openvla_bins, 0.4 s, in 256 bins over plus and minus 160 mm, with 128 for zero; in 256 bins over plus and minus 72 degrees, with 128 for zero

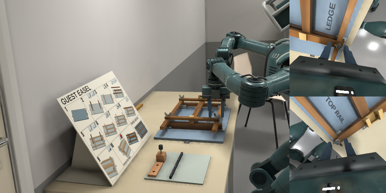R 392 -6 1718, 6 96 26, -72 -14 68, 39. L 300 74 1446, 7 96 26, 97 0 -25, 39. Base. Camera 1323, -6 -96 -26

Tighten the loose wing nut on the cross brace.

128 128 128 123 46 106 91 128 128 128 122 46 107 91 128 128 128
